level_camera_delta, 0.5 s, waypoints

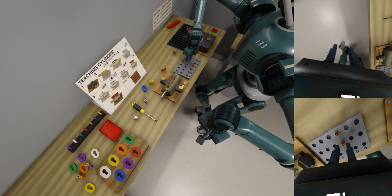R 260 760 717, 0 100 0, 76 0 65, 21. L 215 607 136, 0 100 0, -44 0 90, 36. Base. Camera 823, -6 88 47, 100 7 0

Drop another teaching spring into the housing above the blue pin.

R501526498500500500500 L500500500 B500500500
